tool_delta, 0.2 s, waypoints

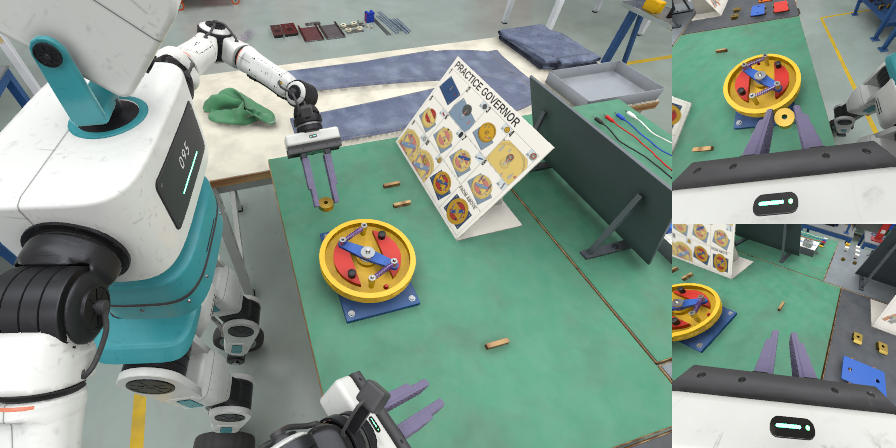R 133 578 151, 67 60 43, 54 0 -84, 21. L -26 632 611, 22 65 -73, -96 0 -29, 37. Base. Camera 735, 0 76 65, 100 0 0

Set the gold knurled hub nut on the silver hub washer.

R500500500 L542483525495501504490 B500500500
